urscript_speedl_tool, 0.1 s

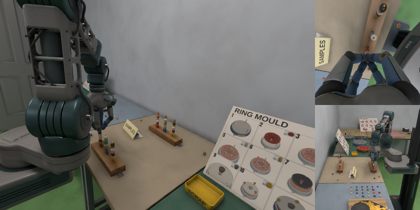R -235 313 608, 0 100 0, -98 0 -18, 7, tips 0 -13 157, 14 0 158, 0 14 157, -13 0 158. Base. Camera 442, 2 31 95, 100 -7 0

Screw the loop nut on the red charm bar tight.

speedl(in_tool([0.000, 0.000, 0.000, 0.01, 0.00, 2.21]), a=5)
rq_move(255)
set_thumb([0.000, 0.000, 0.000])
set_index([0.000, 0.000, 0.000])
set_middle([0.000, 0.000, 0.000])
set_ring([0.000, 0.000, 0.000])
set_base([0.000, 0.000, 0.00])
